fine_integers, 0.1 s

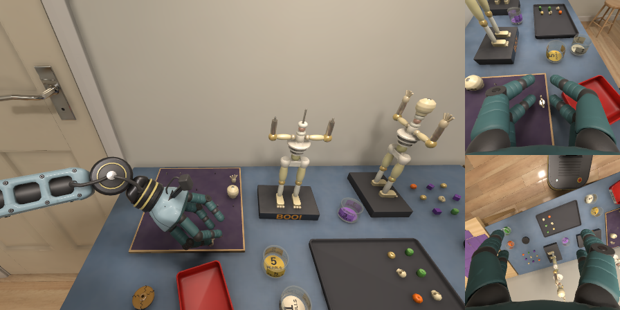R 381 -280 377, 0 0 -100, 0 100 0, 112, tips 19 -66 131, 19 66 131, -19 66 131, -19 -66 131. L 386 167 70, 21 -76 -62, -96 -26 0, 22, tips 19 19 131, 19 -19 131, -19 -19 131, -19 19 131. Base. Head 20 37. Camera 134 30 481, 75 27 -61, 34 -94 0
38090,-28019,37693,-3,-31395,-6,11170,1858,-6587,13115,1857,6572,13120,-1857,6572,13121,-1857,-6572,13120,38611,16650,6954,19308,-14683,9371,2163,1857,1884,13088,1857,-1900,13102,-1857,-1881,13124,-1857,1899,13115,0,0,0,3460,6495

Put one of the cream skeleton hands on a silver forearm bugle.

38090,-28030,37694,-2,-31405,-10,11170,1858,-6583,13117,1857,6567,13123,-1857,6567,13123,-1857,-6567,13123,38698,16673,6102,19304,-14685,9376,2174,1857,1888,13085,1857,-1883,13096,-1857,-1850,13127,-1857,1863,13115,-2,-14,0,3451,6497
